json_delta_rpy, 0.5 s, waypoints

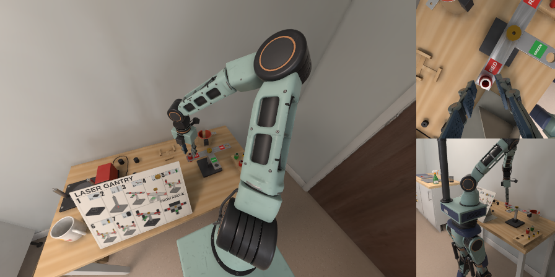R 462 19 211, 8 -8 -99, -71 -70 -1, 40. Base. Camera -5 104 784, 65 -27 -71, -38 -93 0

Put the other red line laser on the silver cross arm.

{"arm": {"position": {"x": -49.8, "y": -63.7, "z": 21.6}, "rotation": {"roll": 0.0, "pitch": 0.1, "yaw": 0.0}, "grip": 0.49}, "base": {"forward": -0.2, "left": 0.0, "turn_left": 0.0}}
